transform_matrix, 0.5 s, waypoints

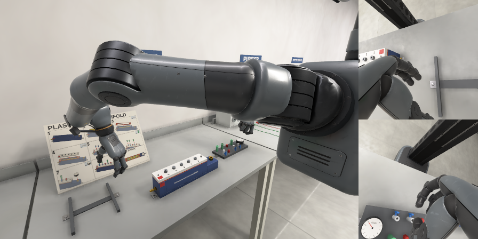R 515 -212 134, 41 2 -91, -87 31 -39, 8, tips 17 29 108, 25 64 109, 6 44 75, -13 40 66. L 527 514 134, 37 24 -90, 67 60 44, 72, tips 17 -2 124, 28 -91 125, 6 -91 125, -13 -41 67. Base. Camera -87 522 491, 84 -44 -30, -47 -88 -2
right matrix: -0.272 -0.869 0.413 0.515 -0.952 0.306 0.017 -0.212 -0.142 -0.389 -0.910 0.134; gripper: 0.008; thumb: 0.017 0.029 0.108; index: 0.025 0.064 0.109; middle: 0.006 0.044 0.075; ring: -0.013 0.040 0.066
left matrix: -0.640 0.672 0.374 0.527 0.766 0.599 0.235 0.514 -0.066 0.437 -0.897 0.134; gripper: 0.072; thumb: 0.017 -0.002 0.124; index: 0.028 -0.091 0.125; middle: 0.006 -0.091 0.125; ring: -0.013 -0.041 0.067
base: 0.000 0.000 0.000

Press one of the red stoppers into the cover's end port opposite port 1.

right matrix: -0.275 -0.872 0.406 0.516 -0.951 0.308 0.016 -0.211 -0.139 -0.382 -0.914 0.134; gripper: 0.057; thumb: 0.017 -0.003 0.124; index: 0.029 0.099 0.125; middle: 0.006 0.073 0.120; ring: -0.013 0.040 0.067
left matrix: -0.638 0.671 0.378 0.527 0.767 0.596 0.236 0.515 -0.067 0.441 -0.895 0.133
